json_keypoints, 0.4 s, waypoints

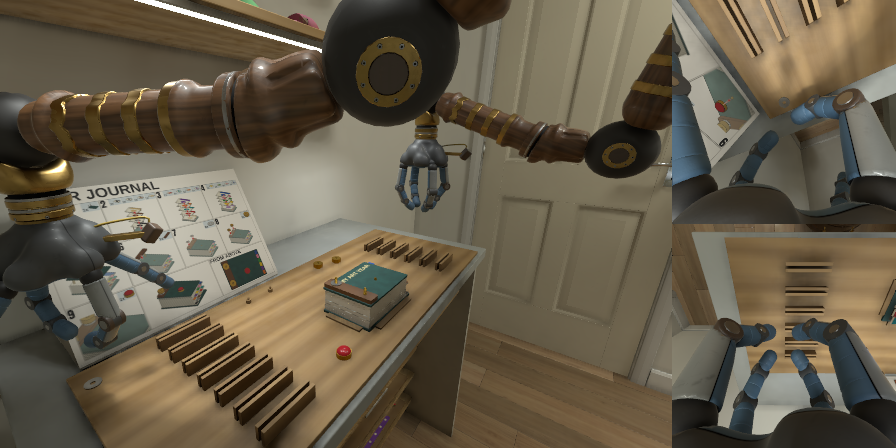R 587 -327 958, -1 0 -100, 70 71 -1, 37, tips 0 -29 179, 28 0 178, 0 28 179, -29 0 178. L 755 436 884, -1 0 -100, -95 -31 1, 31, tips 0 26 163, 146 0 157, 0 -25 163, -147 0 157. Base. Camera 249 504 1168, 59 -75 -30, -79 -61 -1
{"right": {"points": [588.2, -326.2, 1077.7, 567.3, -347.0, 957.9, 607.6, -306.3, 957.6], "thumb": [0.0, -28.9, 179.0], "index": [28.5, 0.1, 178.5], "middle": [0.3, 27.9, 178.7], "ring": [-28.6, -0.1, 178.5]}, "left": {"points": [756.1, 436.4, 1003.9, 731.1, 428.3, 884.0, 779.7, 444.2, 883.7], "thumb": [0.0, 25.7, 162.5], "index": [146.2, 0.2, 157.2], "middle": [-0.3, -25.1, 163.0], "ring": [-146.5, 0.2, 157.0]}, "base": [0.0, 0.0, 0.000]}

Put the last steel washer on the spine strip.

{"right": {"points": [588.4, -326.0, 1077.7, 567.4, -346.8, 957.9, 607.9, -305.9, 957.5], "thumb": [0.0, -28.9, 178.4], "index": [28.3, 0.1, 178.5], "middle": [0.3, 28.3, 178.8], "ring": [-29.0, -0.1, 178.6]}, "left": {"points": [755.1, 439.0, 927.1, 730.6, 430.9, 807.1, 779.7, 447.1, 807.1], "thumb": [0.0, 25.6, 162.6], "index": [146.1, 0.2, 157.5], "middle": [-0.3, -25.4, 163.2], "ring": [-146.4, 0.2, 157.1]}, "base": [0.1, 0.1, 0.000]}
